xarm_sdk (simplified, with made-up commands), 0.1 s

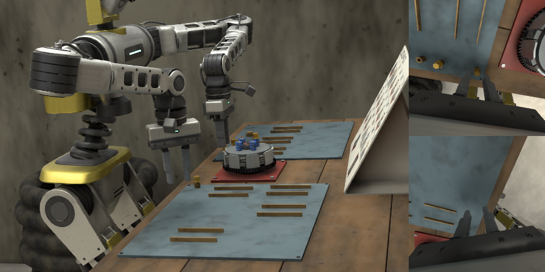R 284 -241 62, 0 0 -100, -86 -51 0, 28. L 280 137 45, 0 0 -100, -1 -100 0, 28. Base. Camera 801 -1585 471, -31 93 -22, 95 29 -10
right.set_servo_cartesian([283.7, -240.7, 61.9, -179.8, 0.0, -59.5])
right.set_gripper_position(213)
left.set_servo_cartesian([280.4, 137.4, 45.3, -179.9, -0.1, -0.5])
left.set_gripper_position(220)
base.move(0.0, 0.0, 0.0)

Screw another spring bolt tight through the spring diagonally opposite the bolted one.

left.set_servo_cartesian([281.2, 137.0, 35.3, -180.0, -0.2, -0.5])
